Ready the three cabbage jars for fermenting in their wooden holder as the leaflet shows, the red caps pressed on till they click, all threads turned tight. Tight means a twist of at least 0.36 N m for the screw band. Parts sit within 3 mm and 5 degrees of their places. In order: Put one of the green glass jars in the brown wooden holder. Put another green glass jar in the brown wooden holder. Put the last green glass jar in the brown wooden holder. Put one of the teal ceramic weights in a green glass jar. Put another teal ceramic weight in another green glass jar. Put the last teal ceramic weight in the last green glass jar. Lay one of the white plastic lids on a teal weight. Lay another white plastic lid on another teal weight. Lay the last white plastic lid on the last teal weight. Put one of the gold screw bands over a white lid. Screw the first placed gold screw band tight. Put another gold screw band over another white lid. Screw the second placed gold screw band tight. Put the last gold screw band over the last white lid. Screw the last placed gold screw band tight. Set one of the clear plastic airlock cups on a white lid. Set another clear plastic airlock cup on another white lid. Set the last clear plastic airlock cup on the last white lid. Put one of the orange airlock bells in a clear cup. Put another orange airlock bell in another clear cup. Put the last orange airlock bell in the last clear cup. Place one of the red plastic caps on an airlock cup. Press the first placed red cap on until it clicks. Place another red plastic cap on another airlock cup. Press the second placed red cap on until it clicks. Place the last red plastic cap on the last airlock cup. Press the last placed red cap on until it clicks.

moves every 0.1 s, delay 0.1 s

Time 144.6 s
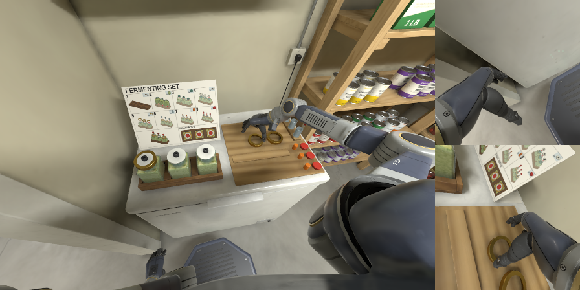C552 R546643376500600499418500557096t515491624i524602625m507602625r490540566l478539559e606575298 L433742249500600500524500403096t515512623i521394624m504394625r487393622l472396602e475629235 E486552

R512508504501493499500e496506503
hold
hold
hold
hold
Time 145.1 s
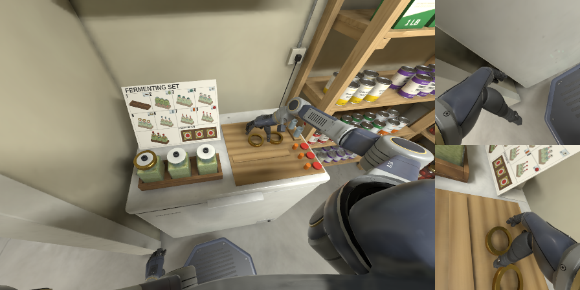C552 R551646378500600500413500549096t515491624i524602625m507602625r490540566l478539559e604579298 L433742249500600500524500403096t515512623i521394624m504394625r487393622l472396602e476629235 E486552

hold
hold
R498499499
hold
R498499499
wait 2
R500506499
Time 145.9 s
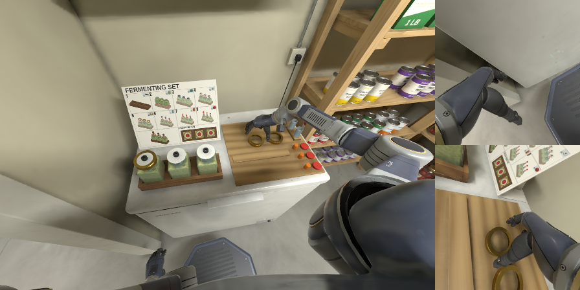C552 R550646378500600500413500549096t515491624i524602625m507602625r490540566l478539559e604579298 L433742249500600500524500403096t515512623i521394624m504394625r487393622l472396602e476629235 E486552

R499514499
R499517499
R499515499t500506500i500497500m500495500
R499508499t500513500i500489500m500488500
Rt500512500i500489500m500488500
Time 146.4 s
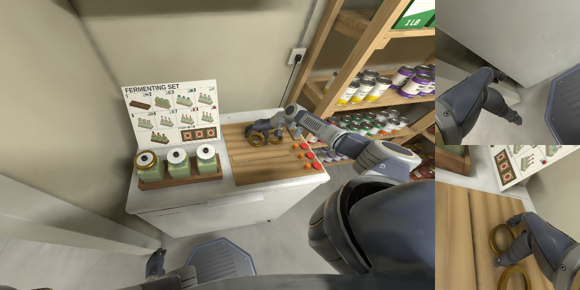C552 R550654378500600500413500549089t515495624i524599626m507599625r490540566l478539559e603584298 L433742249500600500524500403096t515512623i521394624m504394625r487393622l472396602e476629235 E486552

Rt500505500i500492499m500495500
Rt500507501i500499500m500498500
Rt501522500i499494501m500492500r500500498l500500499
R499497498500499500500t502535497i499487501m499485499r500500497l501500497
R497490497500497500500t502534496i499484501m499483498
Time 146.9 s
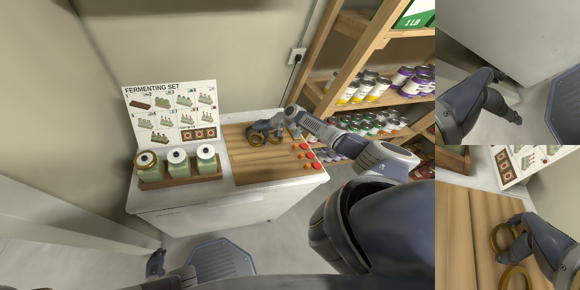C552 R550654378500600500413500549074t515504625i524593625m506592625r490540565l478539558e602584298 L433742249500600500524500403096t515512623i521394624m504394625r487393622l472396602e476629235 E486552

R494482496500495500500t502534495i499482500m500481497r500500497l501501497e502489502
R485479492500489500500t501532496m500482498r500500497e499488506
R475478486500481500500t501530496i499483500m500483498l500500498e495491510
R467475482500474500500t501528497i499485500m500485498r499500497l500500498e490492515
R463472481500470500500t501526498i499487501m500486499l500500498e486489519
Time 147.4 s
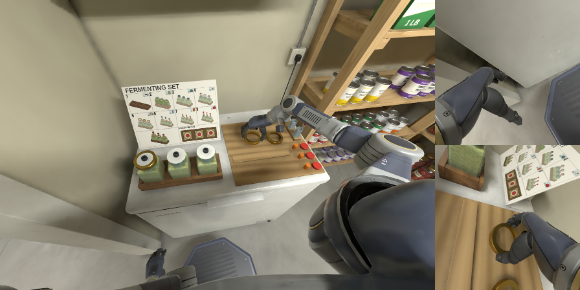C552 R542644374500600500404500528073t515504624i524592625m506592625r491540560l479540554e602580301 L433742249500600500524500403096t515512623i521394624m504394625r487393622l472396602e476628235 E486552

R461471480500469500500t501523499i499490501m500488499r500501497l500501498e482487522
R461471479500469500500t500521499m500489499l500501498e479488523
R460471478499469500500t500519499m500490499r500501498e475487524
R460471479499469500500t500521499m500489499r500501499l500501499e471485525
R461471479500468500500t501523499i499489501m500488499e467485525
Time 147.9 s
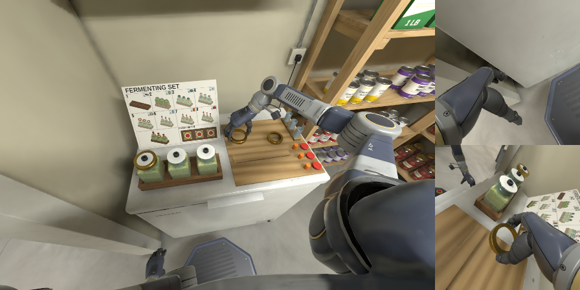C552 R521628363500600500405500469073t515504624i524592626m506592625r490541557l478541551e592573312 L433742249500600500524500403096t515512623i521394624m504394625r487393622l472396602e476629235 E486552

R461472479500469500500t501524499r499501499e464486523
R459473478500469500500i499488501r499501499e459486522
R458476478499469500500t501526498i499487500m500487499e454487520
R457484477499469500500t501528497i499486500m500486498e450491517
R455491476500469500500t502529497m500485498r500501500e445495514
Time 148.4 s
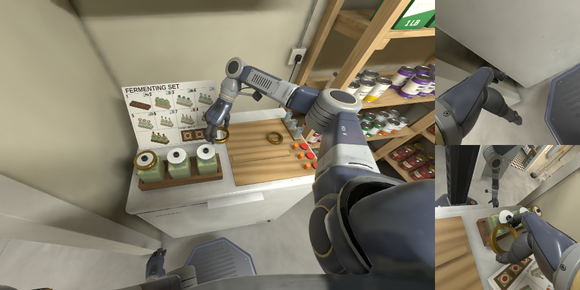C552 R499614352500600500439500421073t515504624i524592626m506592625r490542556l478542551e572565325 L433742249500600500524500403096t515512623i521394624m504394625r487393622l472396602e476629235 E486552

R454496475500468500500e442495509
R453499475500469500500t501527498i499487501m501487499e436497505
R454499475500469500500t501525499i499488501e434497499
R456499476500470500500t501523499i499489501m500488499e436494492
R461500478501474500500
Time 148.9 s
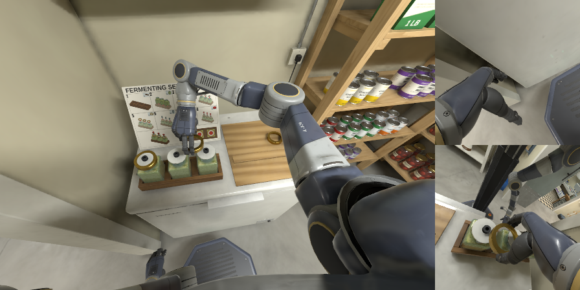C552 R473613338500600499495499400073t515504624i524592626m507592625r490543556l478542551e539562329 L433742249500600500524500403096t515512623i521394624m504394625r487393622l472396602e476629235 E486552

R468500482501478500500t501526498i499488500m500487499
R479500487500485500500t502528498i499487500m500486499e463496488
R487500492500491500500e476493489
R495500497501496500500
Rt501527498m500487499
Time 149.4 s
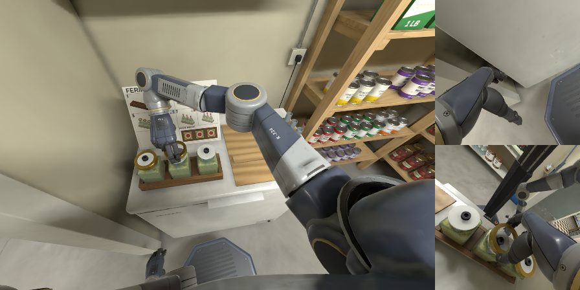C552 R460613332501600499526499403073t515504624i524592626m506591625r490543556l478542551e516560322 L433743249500600500524500403096t515512623i521394624m504394625r487393622l472396602e476629235 E486552

Rt501526498
R501499499500500501500i498488500
Rt501525499
R501500499m500488499
R503504499499500504500t501524499i499489501
